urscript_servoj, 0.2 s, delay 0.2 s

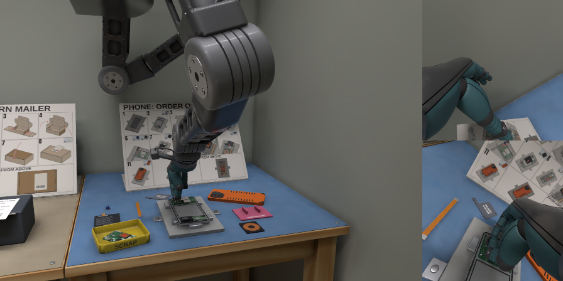R joints 19 27 -95 96 19 -30 0, 145 51 25, -1 1 -100, 4 100 1, 0, tips 18 38 104, 19 54 105, 6 43 74, -10 40 66. L joints -11 19 -8 139 6 -89 20, 402 219 328, 0 0 -100, -100 0 0, 96, tips 15 12 123, 21 -106 124, 4 -106 125, -13 -107 122. Torso joints 589. Base. Camera -23 -805 368, 30 93 -20, 95 -30 1
servoj([0.3355, 0.4776, -1.6622, 1.6744, 0.3261, -0.5287, 0.0018]) # right
rq_move(255) # right
set_thumb([0.018, 0.038, 0.104]) # right
set_index([0.019, 0.054, 0.105]) # right
set_middle([0.006, 0.043, 0.074]) # right
set_ring([-0.010, 0.040, 0.066]) # right
servoj([-0.1970, 0.3315, -0.1432, 2.4337, 0.1080, -1.5484, 0.3417]) # left
rq_move(0) # left
set_thumb([0.015, 0.012, 0.123]) # left
set_index([0.021, -0.106, 0.124]) # left
set_middle([0.004, -0.106, 0.125]) # left
set_ring([-0.013, -0.107, 0.122]) # left
set_torso([0.589])
set_base([0.000, 0.000, 0.0000])

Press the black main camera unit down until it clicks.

servoj([0.3553, 0.4860, -1.6780, 1.6940, 0.3396, -0.5464, -0.0170]) # right
rq_move(254) # right
set_thumb([0.018, 0.044, 0.103]) # right
set_index([0.019, 0.050, 0.105]) # right
set_middle([0.006, 0.043, 0.070]) # right
set_ring([-0.010, 0.040, 0.062]) # right
servoj([-0.1943, 0.3309, -0.1439, 2.4351, 0.1082, -1.5521, 0.3421]) # left
set_torso([0.588])
set_base([0.000, 0.000, 0.0001])
